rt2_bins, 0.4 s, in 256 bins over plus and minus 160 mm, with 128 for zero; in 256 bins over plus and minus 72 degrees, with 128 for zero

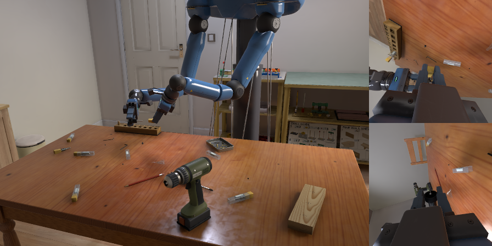R 657 -197 902, 73 61 -30, -21 -22 -95, 30. L 584 -93 910, 11 -56 -82, 80 54 -26, 16. Base. Camera 1563 930 1367, -72 -62 -32, -64 76 -3

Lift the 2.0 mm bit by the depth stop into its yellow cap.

0 119 137 130 130 125 121 199 128 128 128 128 128 128 255 128 128 128
